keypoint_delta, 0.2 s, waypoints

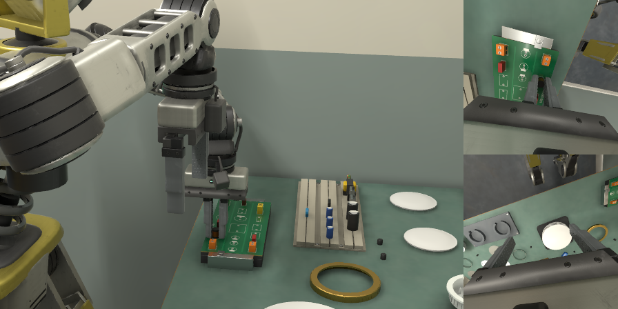R -49 341 850, 0 100 0, 20 0 98, 110. L -18 573 1205, 0 100 0, -99 0 12, 13. Base. Camera 1411, 1 33 94, 100 -2 0

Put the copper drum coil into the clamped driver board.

L500500500486500502514500498 B500500500
